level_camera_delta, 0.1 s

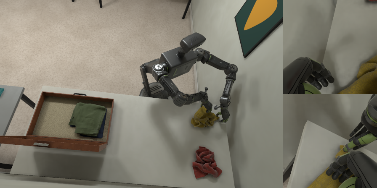R 758 1478 604, -1 100 -1, 90 0 -43, 45, tips 15 17 124, 21 77 125, 4 77 125, -13 78 121, -27 80 109. L 882 1477 502, -1 100 0, -48 -1 88, 39, tips 15 -20 124, 21 -74 125, 4 -74 125, -12 -75 122, -28 -77 109. Base. Camera 1516, 9 90 44, 99 -10 0

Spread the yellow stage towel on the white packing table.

R501510499500500500501t500500500i500500500m500499500r500500500l500500500 L501510497500500500499t500500500i500501500m500500500r500500500l500500500 B500500500
